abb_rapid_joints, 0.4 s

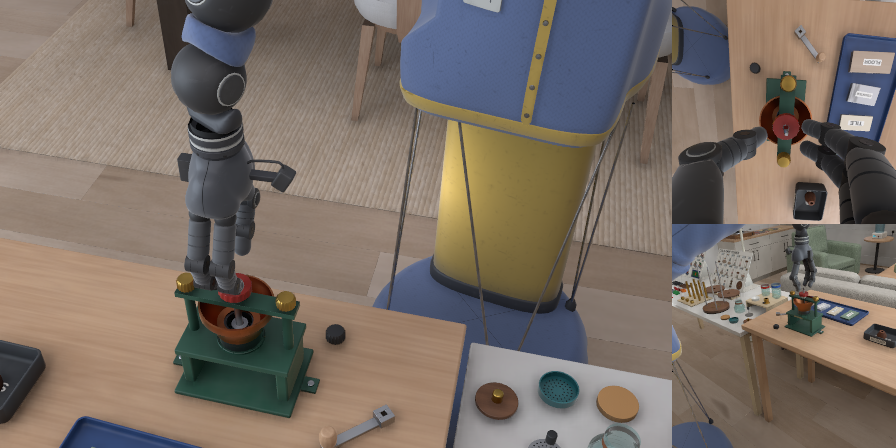R joints 124 34 -120 109 -72 23 151, 736 -189 224, 0 0 -100, 99 17 0, 44, tips 0 -34 177, 15 32 178, -15 33 178. Torso joints 581. Camera 1332 227 925, -68 -31 -67, -41 91 0
MoveAbsJ [124.5,34.4,-120.4,108.5,-72.1,23.1,150.7], vmax, fine, tool0;
g_MoveTo 43.8;
Set_thumb [0.0,-33.7,176.7];
Set_index [15.2,32.5,178.2];
Set_middle [-15.2,32.7,177.9];
Set_torso [580.5];

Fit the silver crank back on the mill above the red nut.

MoveAbsJ [124.9,34.2,-120.4,108.3,-72.3,23.8,150.5], vmax, fine, tool0;
g_MoveTo 44.0;
Set_thumb [0.0,-33.0,176.7];
Set_index [15.2,32.6,178.2];
Set_middle [-15.2,32.9,177.8];
